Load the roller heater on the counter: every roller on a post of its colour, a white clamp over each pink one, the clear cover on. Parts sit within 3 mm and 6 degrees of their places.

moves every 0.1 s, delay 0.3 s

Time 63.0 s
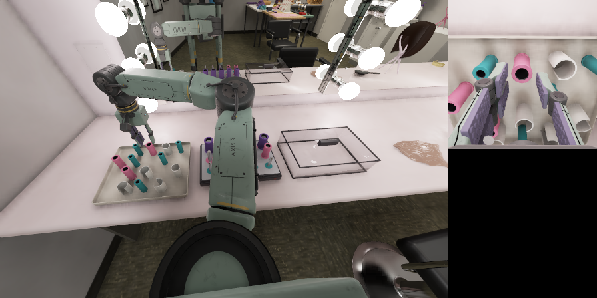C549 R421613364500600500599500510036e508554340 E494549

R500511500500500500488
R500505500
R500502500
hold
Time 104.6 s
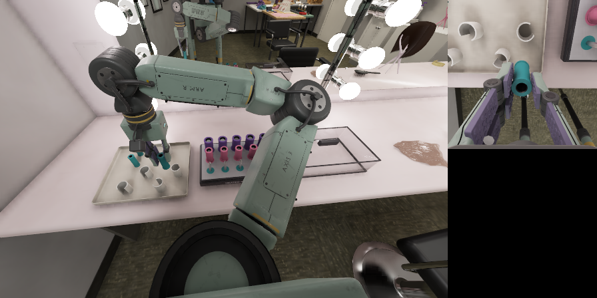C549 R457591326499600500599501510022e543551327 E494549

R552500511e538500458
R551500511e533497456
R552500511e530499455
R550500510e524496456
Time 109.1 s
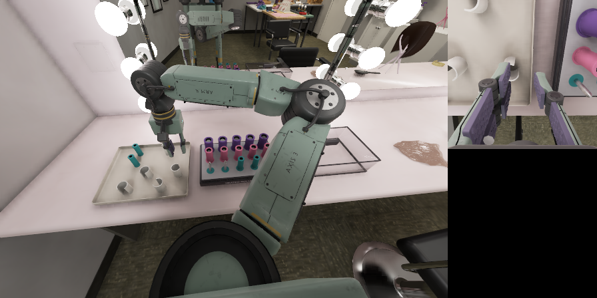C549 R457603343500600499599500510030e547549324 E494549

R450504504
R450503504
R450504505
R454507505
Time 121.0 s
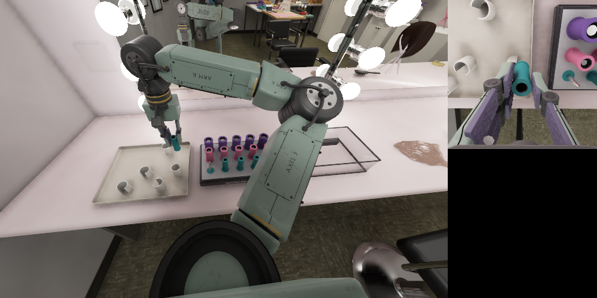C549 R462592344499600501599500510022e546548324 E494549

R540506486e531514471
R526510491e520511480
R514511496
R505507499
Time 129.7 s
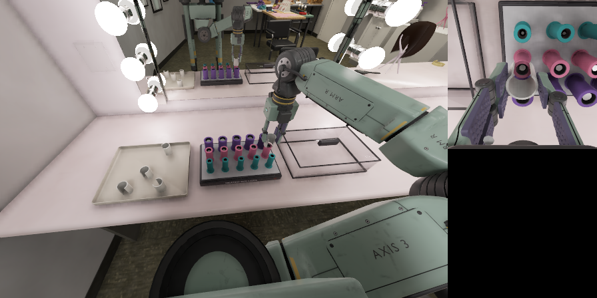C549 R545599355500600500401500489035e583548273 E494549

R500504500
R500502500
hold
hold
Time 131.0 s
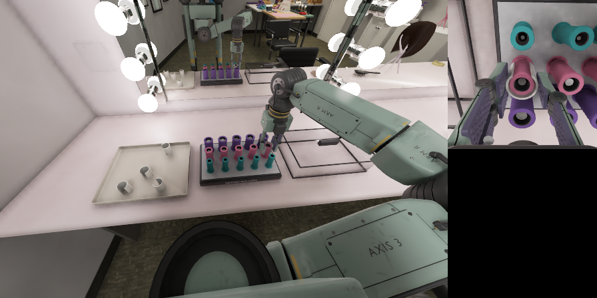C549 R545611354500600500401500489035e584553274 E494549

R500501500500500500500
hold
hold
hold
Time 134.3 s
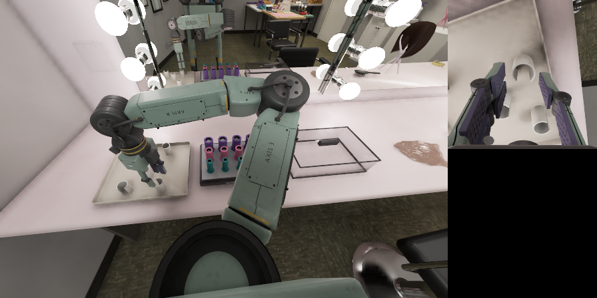C549 R443613321500600500480500402043e533548331 E494549

hold
R500504501
R500510501
R500516500
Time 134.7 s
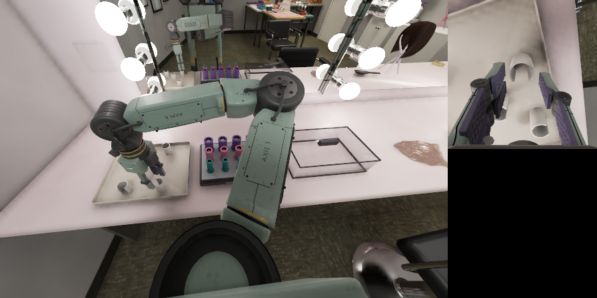C549 R442615320500600500481500402043e531548332 E494549

R500519499500499500500
R500516500
R500510500500500501489
R500505500
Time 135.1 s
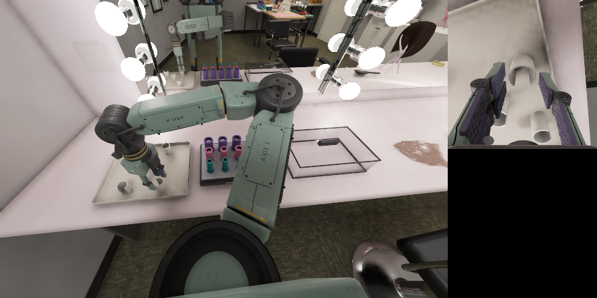C549 R442619321500600500481500402043e531550333 E494549

hold
hold
hold
hold
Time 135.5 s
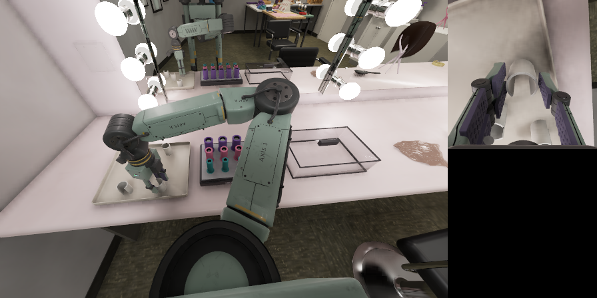C549 R442624321500600500481500402039e531552334 E494549

R500499500
R500493500
R500485500
R501472500
R504460501500498499500
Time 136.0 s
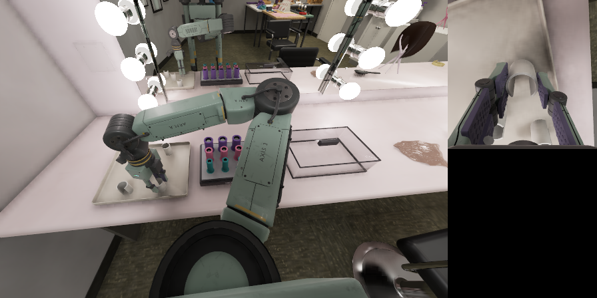C549 R442624321500600500481500402035e531552334 E494549

R512454504500487499500e512491491
R521454508500476500500e521501491
R533462512500471500500e531510489
R543474515500470499500
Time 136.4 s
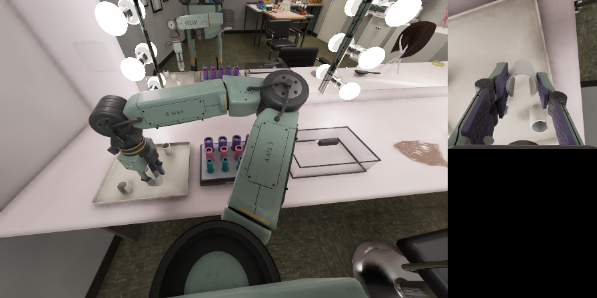C549 R443610321500600500485500401035e533547331 E494549

R550485518500470499500e542514478
R553494519500470499500e544510471
R553499519500470499500e543502464
R553500519500470499500e539497460
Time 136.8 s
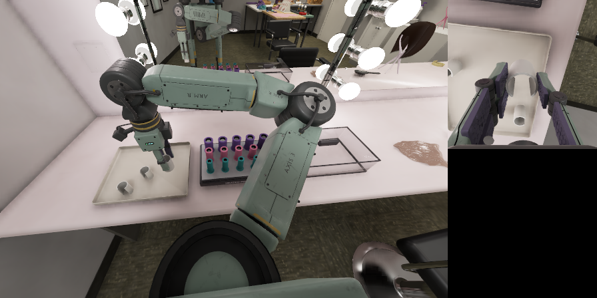C549 R458595327499600500527501404035e545551326 E494549

R553500518500471499500e534499461
R553500519500471499500e530502463
R552500519500471499500e525502465
R553501518500470499500e522500464
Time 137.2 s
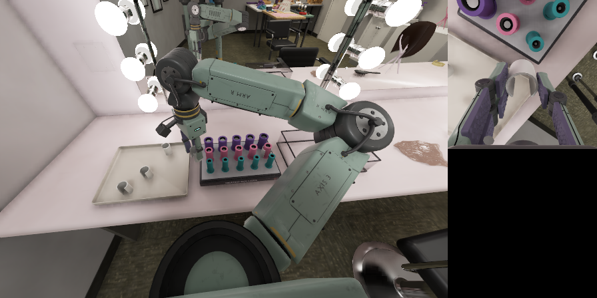C549 R482594335499600500566501425035e564553311 E494549

R551501518501470499500e517500468
R551500519501470499500e514497470
R551500518500471499500e510494473
R548501517500473499500e508496478
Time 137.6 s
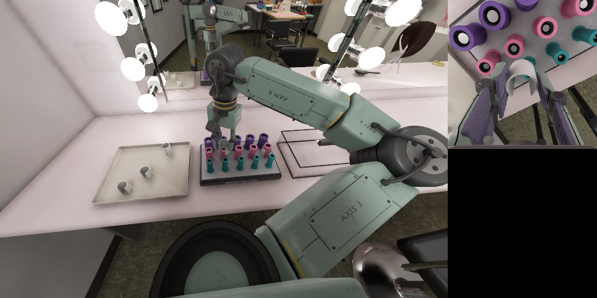C549 R504594343499600500592501461035e576554295 E494549

R538505514501478499500e506504486
R525508509501486499500
R512509505500493499500
R504507502
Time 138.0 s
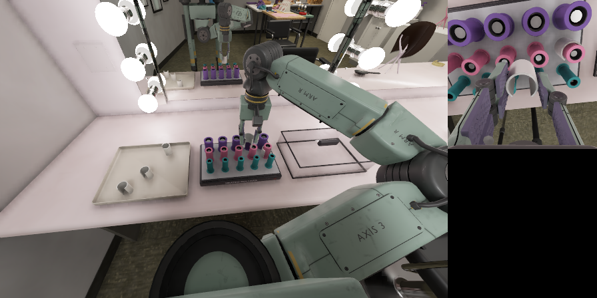C549 R526595351499600500600501501035e581553284 E494549

R501504501
R500501500
hold
hold
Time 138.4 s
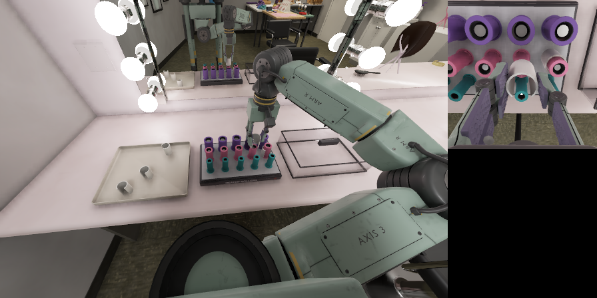C549 R531598353500600500599500511035e583556282 E494549

R499501500
R499502500500499500500
R500503500
R500504500
R500505500
R500506500
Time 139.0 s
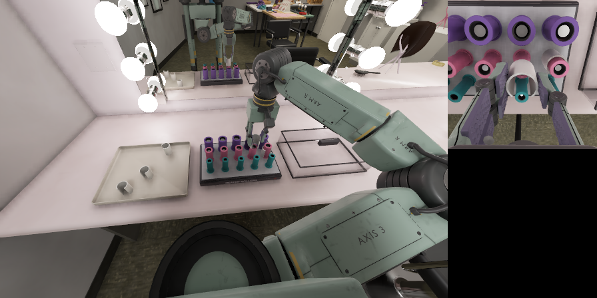C549 R531599353500600500599500511035e583557282 E494549

hold
R500502500
hold
R500500500
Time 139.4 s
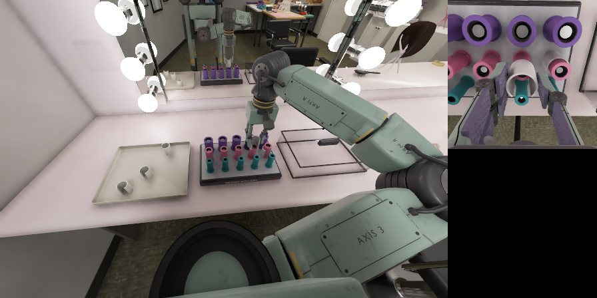C549 R531601353500600500599500511035e583558282 E494549

hold
R500502500
R500505500
R500511500
R500518501
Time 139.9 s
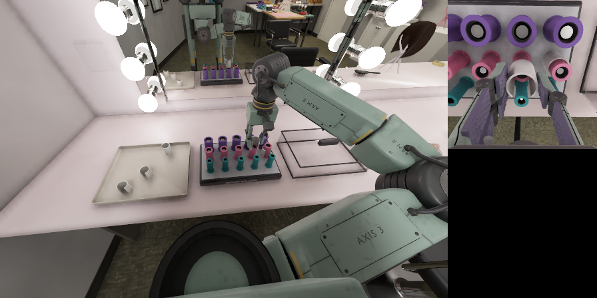C549 R531601353500600500599500511035e583558282 E494549

R500522501
R500523500
R500520500
R500514500
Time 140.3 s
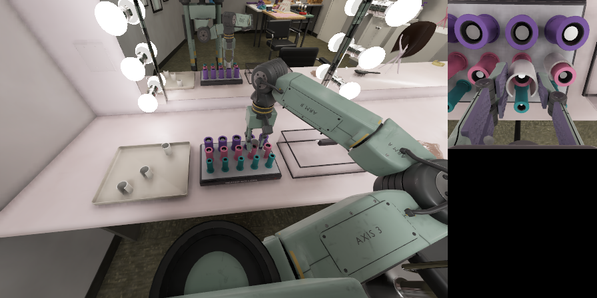C549 R531606353500600500599500511035e584560282 E494549

R500508500500500500510
R500503500500500501507
hold
R500500500500500500500
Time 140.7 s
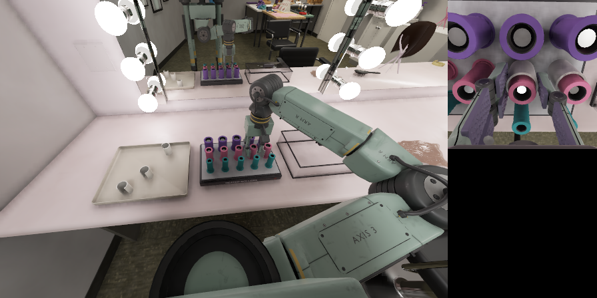C549 R531614353500600500599500511035e585565282 E494549

hold
hold
hold
hold
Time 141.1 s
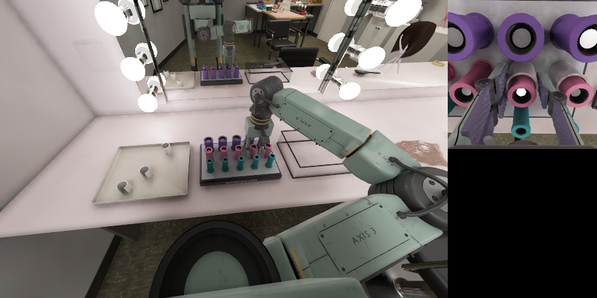C549 R531615353500600500599500511036e585565282 E494549

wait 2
R500494500
R500486500
R500475500
R497467499
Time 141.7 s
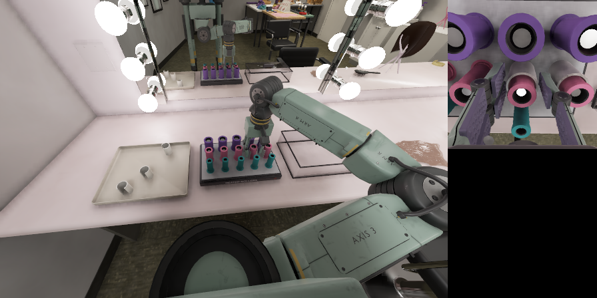C549 R531615353500600500599500511043e585565282 E494549

R483471495
R467479490
R456491487
R451499486e488487520
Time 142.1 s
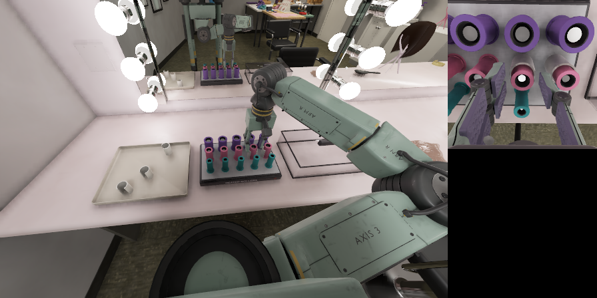C549 R530605353500600500599500511043e584560282 E494549

R448503485e486487523
R449503485e484488525
R449503485500499501500
R448503485
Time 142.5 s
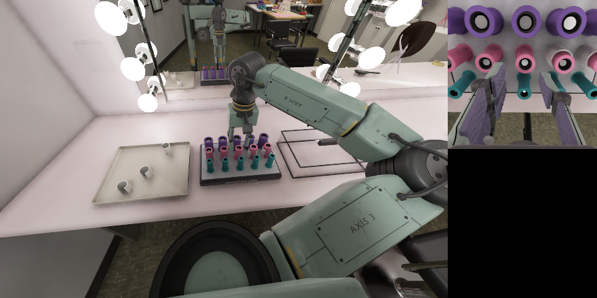C549 R512600348500600500599500511043e579554289 E494549

R448503485
R449503485
R449504485e468502537
R450505485e466505537
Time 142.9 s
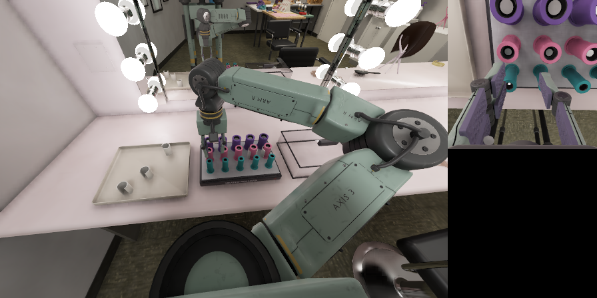C549 R490601341500600500599500512043e571549301 E494549

R449507486e460501535
R449507486500499500500e456508537
R449506485e454510534
R449507485e451501527
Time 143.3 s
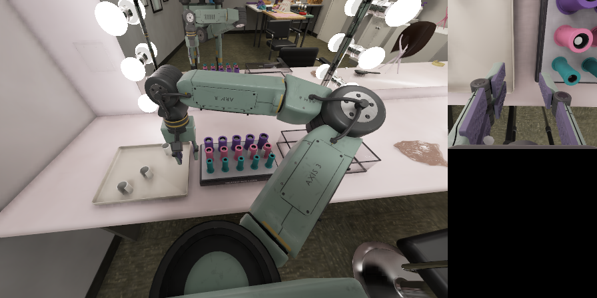C549 R468603334500600500599500512043e556547316 E494549

R451507486
R449507485
R449507486e448512519
R450507486500499501500e448517517
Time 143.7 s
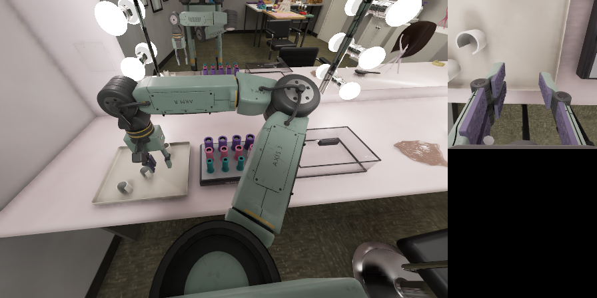C549 R446606327501600500599499513043e535548330 E494549

R456510487
R462512489
R475513493
R489512498
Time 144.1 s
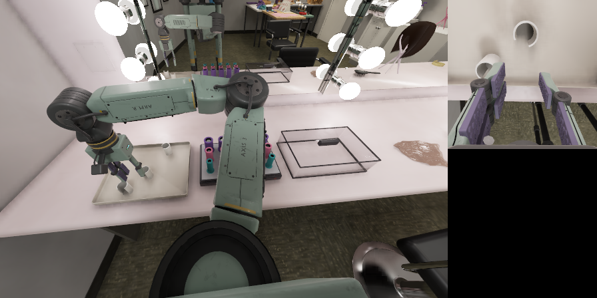C549 R423609321501600500599499513043e511551338 E494549

R497507500
hold
hold
hold
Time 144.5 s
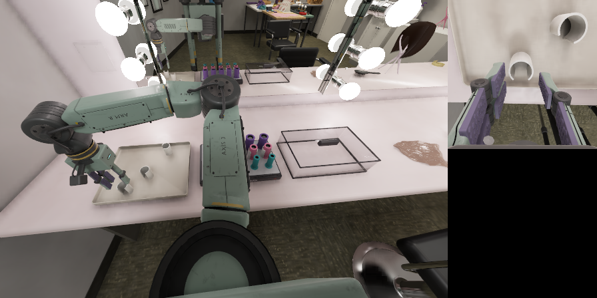C549 R412615317501600500599499514043e499553339 E494549

R501504500
R501510500
R500516500500501500500
R500520500
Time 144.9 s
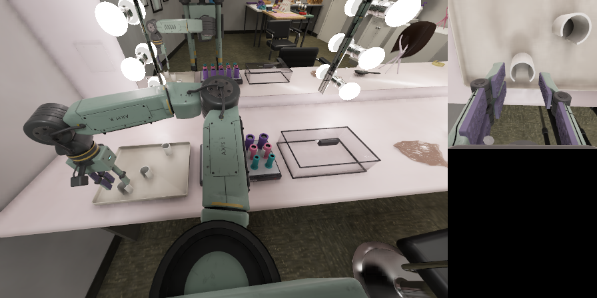C549 R411615317500600500599500514043e499554340 E494549

R500516500
R500509500500500500489
R500504500
R500502500
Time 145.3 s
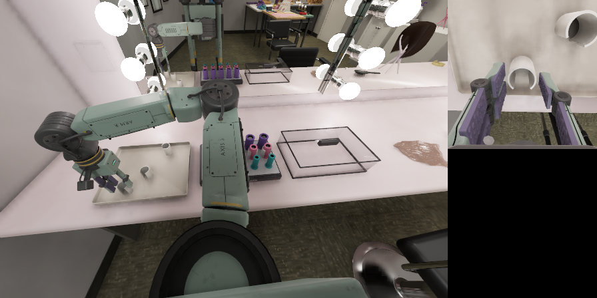C549 R411622317500600500599500513043e499556340 E494549

hold
hold
hold
R500500500
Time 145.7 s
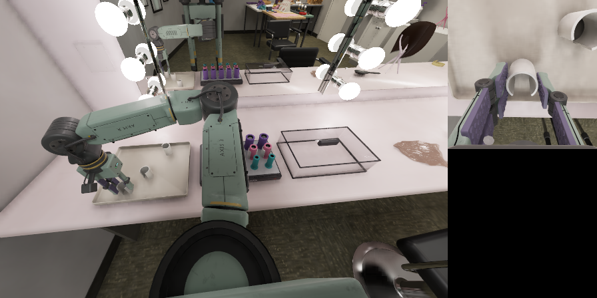C549 R411624317500600500599500513036e499558341 E494549

R500495500
R500487500
R501474501
R502463501
R509456503
R517455505500501500500
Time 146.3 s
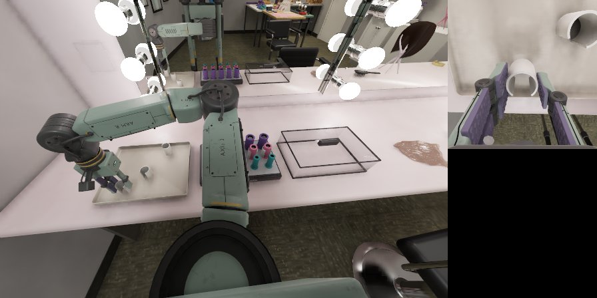C549 R412620317500600500599500513035e499556340 E494549

R529461509
R539472512
R545484515
R549492516
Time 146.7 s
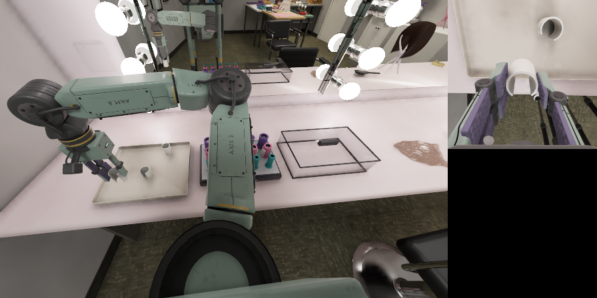C549 R417601319499600500599501512035e504548338 E494549

R550497516
R551500516
R551501516
R550501516
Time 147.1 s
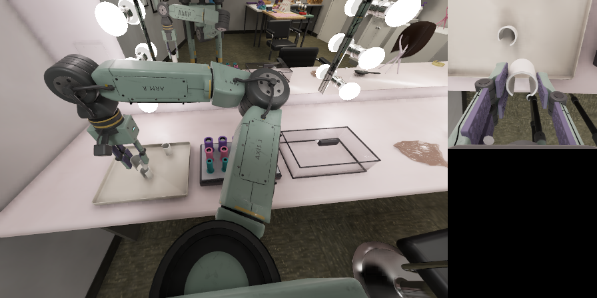C549 R437594326499600500599501512035e523548334 E494549

R550501516e545503473
R551501516500501499500e544494466
R550500516e539498467
R549500516e535496465
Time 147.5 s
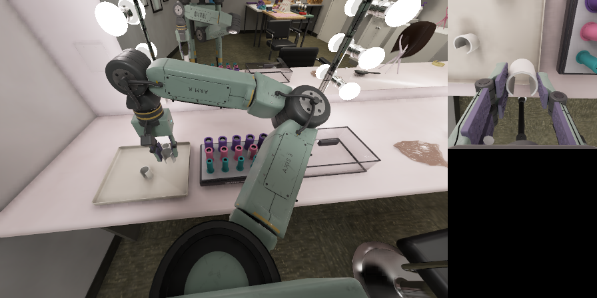C549 R459594333499600500599501512035e545554328 E494549

R550500516e532497464
R550500516e528503467
R549500516e524498466
R549500516e521497467
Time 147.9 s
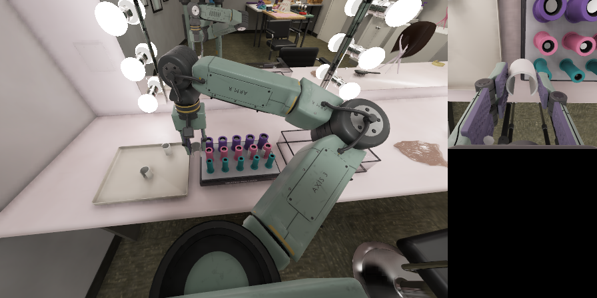C549 R481595340500600500599500511035e563553312 E494549

R548500515e518504473
R543502513e513501476
R534506511e508493478
R522508507e505495486
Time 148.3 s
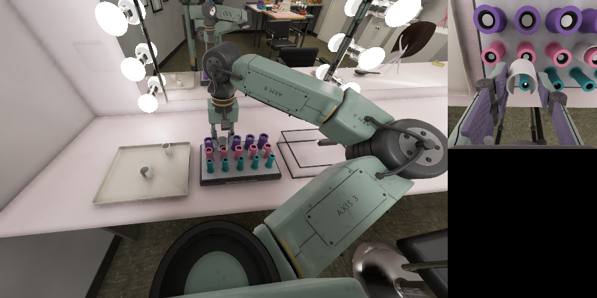C549 R503594347499600500599501511035e575553298 E494549

R511508504
R504507501
R501504500
hold
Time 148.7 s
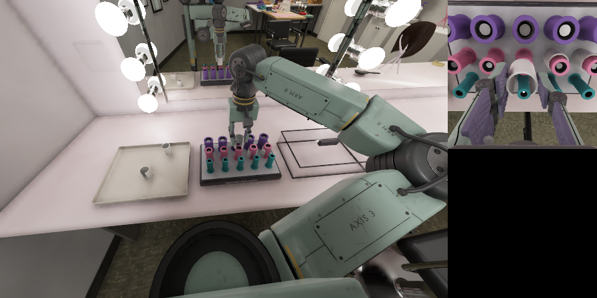C549 R516597351500600500599500511035e579552289 E494549

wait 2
R499500500
R499501500
R499503500
R500504500
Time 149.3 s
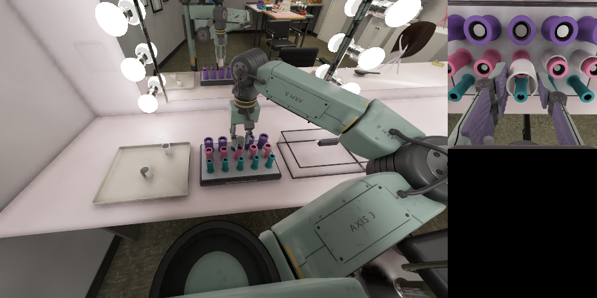C549 R517599351500600500599500511035e580553288 E494549

R500505500
R500505500
hold
hold
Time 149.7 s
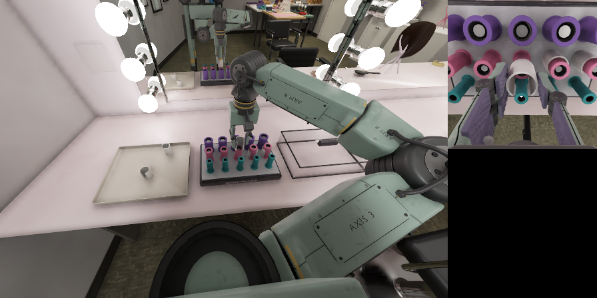C549 R516600351500600500599500511035e580554288 E494549

R500500500
hold
R500501500
R500504500
R500508500
R500514500
R500520500
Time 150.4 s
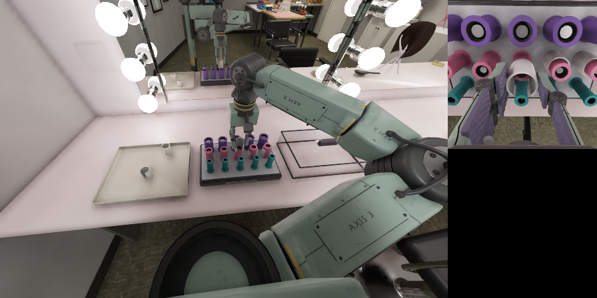C549 R516601351500600500599500511035e580555288 E494549

R500523500
R500522500
R500517500
R500511500500501500510
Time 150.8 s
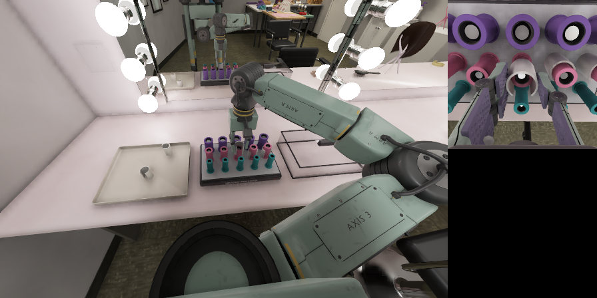C549 R516607351500600500599500511035e581558289 E494549

R500505500500501500507
hold
hold
hold
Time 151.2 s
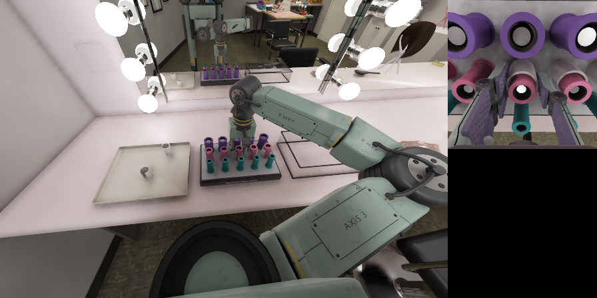C549 R516615351500600500599500510036e581561289 E494549

hold
R500494500
R500486500
R500476500
R497469500
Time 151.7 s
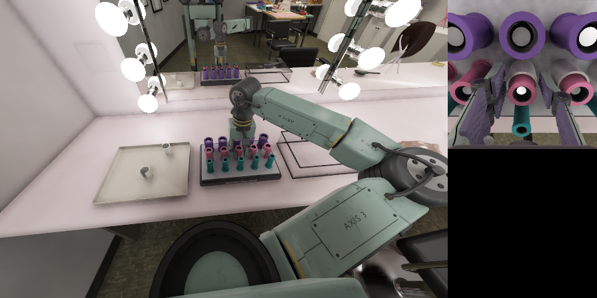C549 R516615351500600500599500510043e581561289 E494549

R482472497500502500500
R464480494500505500500
R453492491500506500500e481481523
R448500490500506500500e478482526
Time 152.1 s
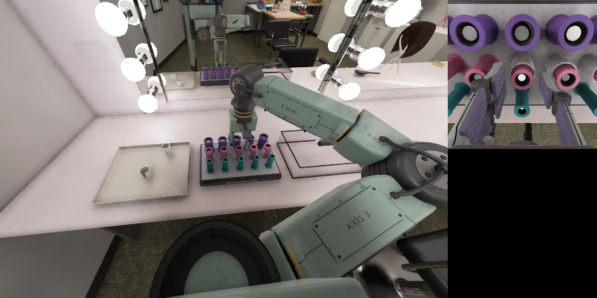C549 R516606351500600500599500510043e580557289 E494549

R447503490500507500500e474484529
R447504490500507501500e472496535
R446505490500506501500e471505539
R445506490500506501500e466501537
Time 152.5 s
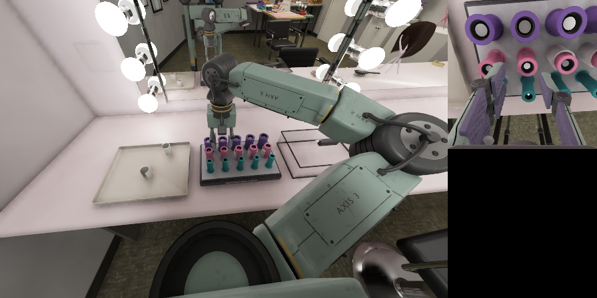C549 R497600348500600500600500502043e572548298 E494549

R447507491500507501500e463503536
R448508490500507501500e461509536
R448509490500506501500e459504531
R447509491500506500500
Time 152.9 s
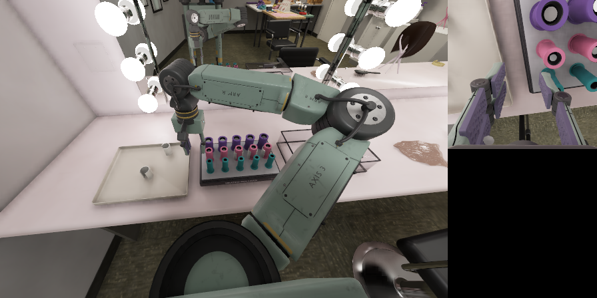C549 R473602343500600500600500492043e558547314 E494549

R446509491500507501500
R448510490500507501500e453513525
R452512491500506501500e456517522
R459514493500505501500e460511515
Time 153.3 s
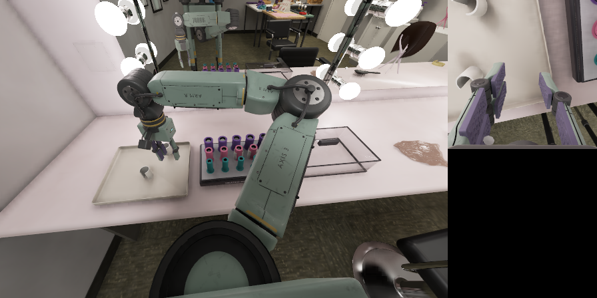C549 R450606339501600500598499482043e539547328 E494549

R473515495e474506508
R488513498
R497508500
hold
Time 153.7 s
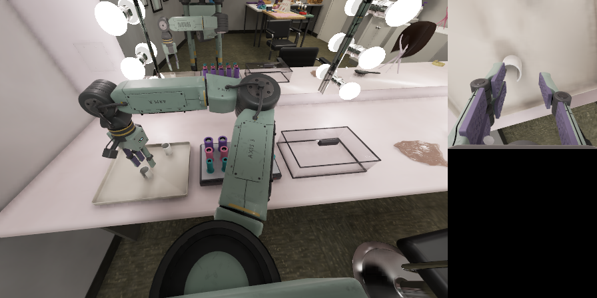C549 R429611334501600500596499473043e519552337 E494549

hold
hold
R500505500500501500500
R500510500
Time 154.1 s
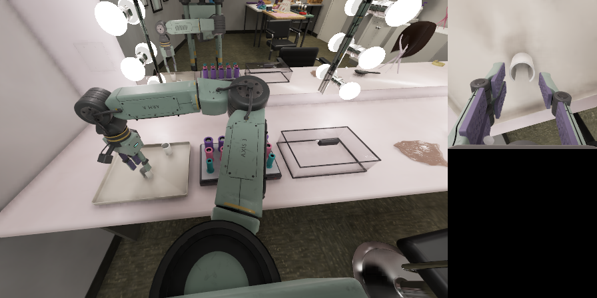C549 R425615334500600500596500472043e516553338 E494549

R500516500
R500519500
R500516500
R500510500500500500489
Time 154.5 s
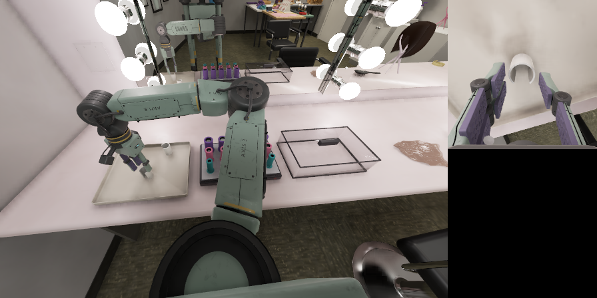C549 R426617334500600500596500471043e516554338 E494549

R500505500
hold
hold
hold
